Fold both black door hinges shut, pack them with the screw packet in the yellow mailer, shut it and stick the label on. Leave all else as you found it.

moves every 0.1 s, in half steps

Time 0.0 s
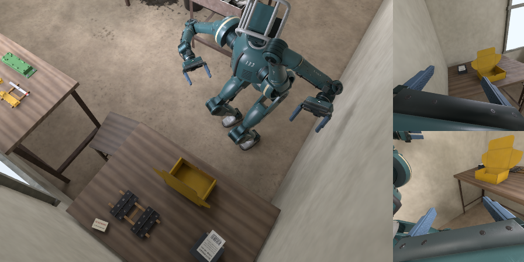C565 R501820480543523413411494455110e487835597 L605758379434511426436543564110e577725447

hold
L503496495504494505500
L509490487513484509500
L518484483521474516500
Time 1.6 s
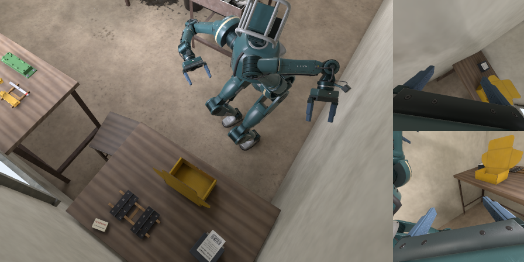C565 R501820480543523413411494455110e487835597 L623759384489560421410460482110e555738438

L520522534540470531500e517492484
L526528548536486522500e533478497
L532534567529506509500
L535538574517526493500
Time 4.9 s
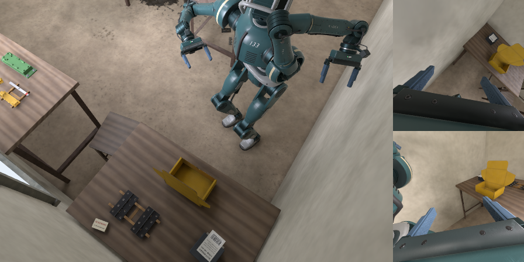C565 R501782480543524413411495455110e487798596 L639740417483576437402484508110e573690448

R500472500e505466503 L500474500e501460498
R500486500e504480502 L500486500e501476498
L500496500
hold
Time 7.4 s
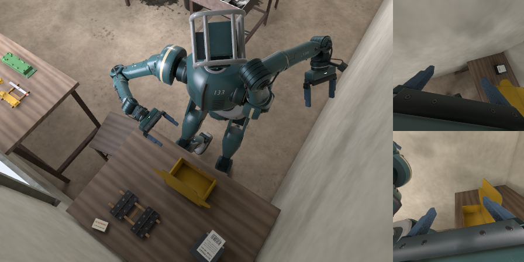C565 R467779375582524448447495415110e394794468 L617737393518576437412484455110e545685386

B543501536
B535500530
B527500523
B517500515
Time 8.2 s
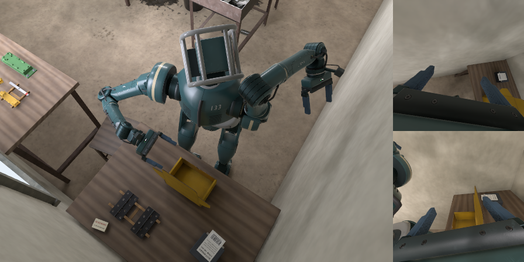C565 R467778354587523456456494410110e385794439 L614736387524576440417484447110e543685373

hold
R488502489500494509490
R476504478498488521482
R463510459496480532500
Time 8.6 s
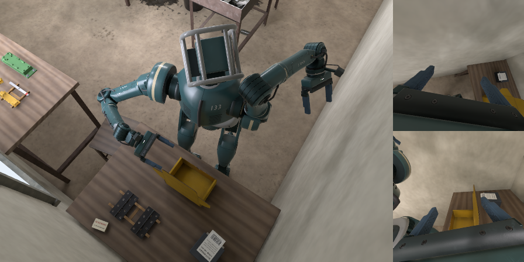C565 R464779352587529460461491409098e384793435 L614736387524576440417484447110e543685373

R453520448494474540487
R449528443493470546500
R448534440494470549494
R452540438496470550500
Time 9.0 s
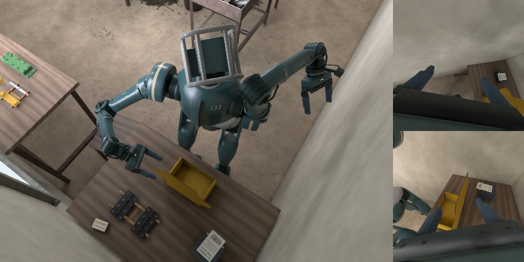C565 R454784340580555475486477404079e385790415 L614736387524576440417484447110e543685373

R455548437496470550494
R457554436494470549500
R459558437494470549494
R463562439494470549500
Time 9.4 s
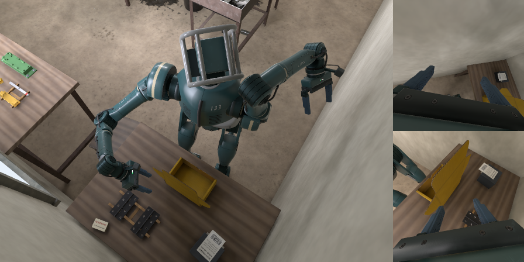C565 R445795326560579489517474405067e390784397 L614736387524576440417484447110e543685373

R465566438494470549495
R470572438494470549500
R472574437494470549494
R476578439494470549500
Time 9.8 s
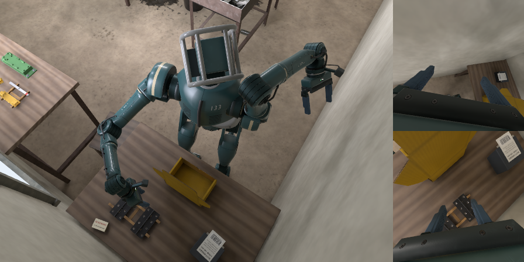C565 R438810313530595497546482413056e399779383 L614736387524576440417484447110e543685373

R479580438492468548500
R482582440492468548500
R486582442492468548500
R492582443492468548500
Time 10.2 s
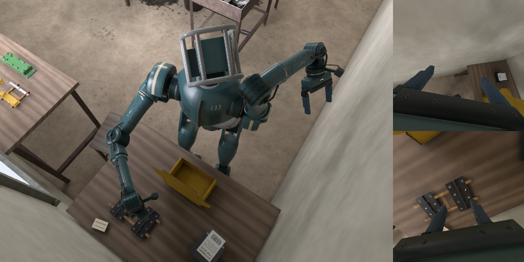C565 R434827301497600496569499428056e410778373 L614736387524576440417484447110e543685373

R496580448493470546500
R500566459493476537500
R502550471494482524500
R503528486496490512500
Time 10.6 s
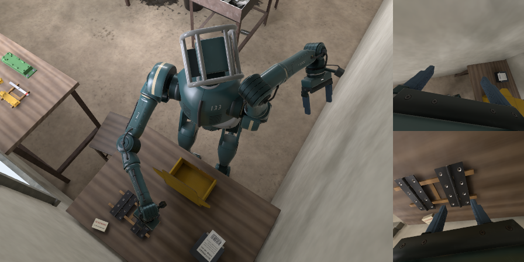C565 R433840292471595489579517441056e421780367 L614737387524576440417484447110e543685373

hold
hold
hold
hold
hold
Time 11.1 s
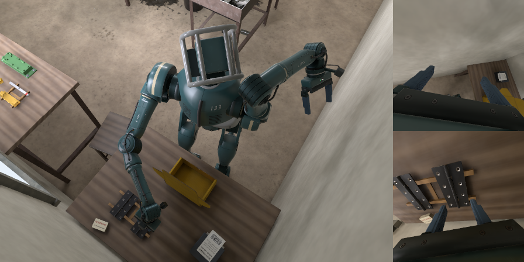C565 R433842291470595488579518442056e422781367 L614736387524576440417484447110e543685373

R500502500
R502504501
hold
hold
hold
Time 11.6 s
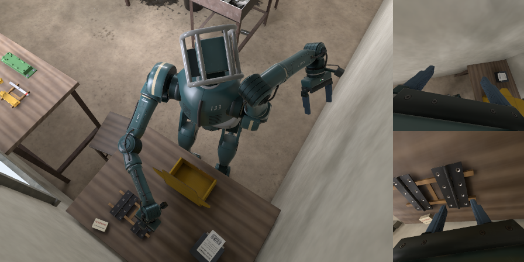C565 R434842292470595488579518442056e422781367 L614736387524576440417484447110e543685373

R503524504499498502500
R504546505e506512501
R506556506500498500500e511518501
R504548505500498500500
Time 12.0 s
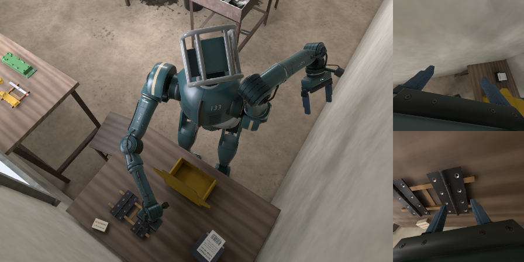C565 R434850292470594487580518443056e423784368 L614736387524576440417484447110e543685373

R504540505
R502526501
hold
R500506500
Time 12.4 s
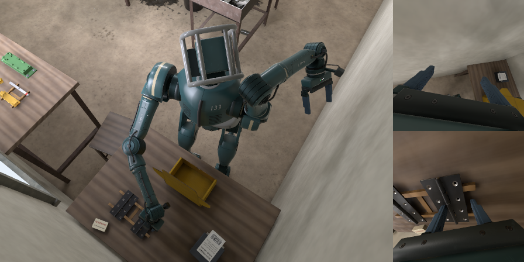C565 R435855293469594487580518443056e425786368 L614736387524576440417484447110e543685373

hold
hold
R497504501501500498491
R496504503501500498483
R496504503500500500500
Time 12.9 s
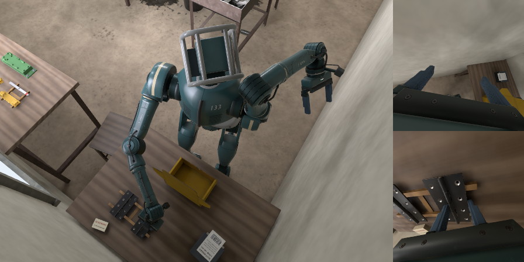C565 R434855293469594488580519443042e425786368 L614736387524576439417484447110e543685373

R499504502
R498502504495500493500
R497500501489500483500
R497500501485500478495
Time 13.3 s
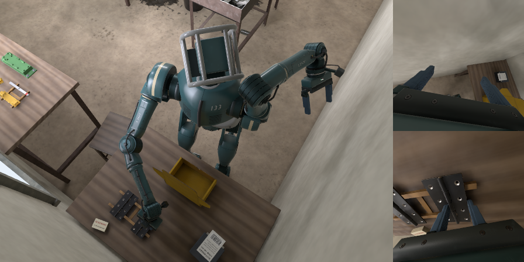C565 R434854293476596483581510443042e421787370 L614737387524576440417484447110e543685373

R497500501484500475500
R497500501482500474500
R497500501482500474500
R497500501485500478500
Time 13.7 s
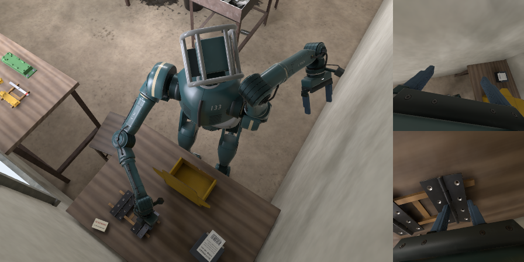C565 R434853293493596471581489443042e412789377 L614736387524576439417484447110e543685373

R497502501487500482510
R500502500492500489504
R500504500
R503508499505500507500
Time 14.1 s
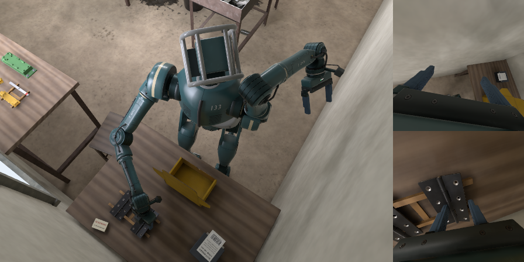C565 R434852293498595468580482443046e408791381 L614736387524576439417484447110e543685373

R503510499512500516500
R503512499517500523500
R503512499518500526500
R503512499520500527500
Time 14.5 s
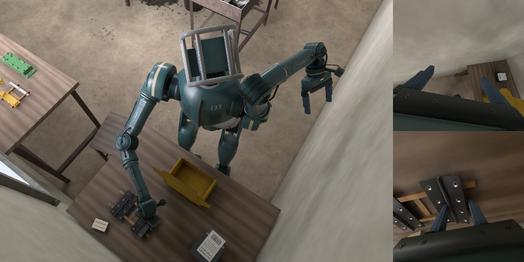C565 R434854293481596479582504442046e416789374 L614736387524576439417484447110e543685373

R503512499519500524500
R503510499517500523500
R502508501513500518492
R499504502502500501500e501494498
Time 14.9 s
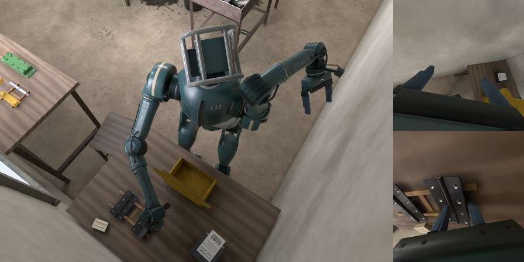C565 R435855293466594490580522444039e427787367 L614737387524576440417484446110e543685373

R495502504490500485488e456498517
R490500506483500477500
R489502508483500473490
R489502508483500473490
